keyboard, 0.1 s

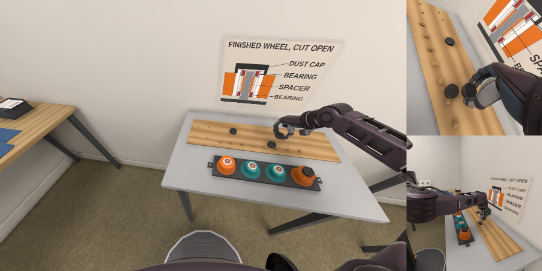R 330 434 390, 1 100 1, -42 0 91, 29, tips 13 16 104, 20 59 105, 5 58 105, -8 34 49, -18 34 44. Base. Camera 1362, 0 75 66, 100 0 0

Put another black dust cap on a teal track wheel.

> a8 s22 q1 x15 ring 0 1 -2 little 0 1 -1
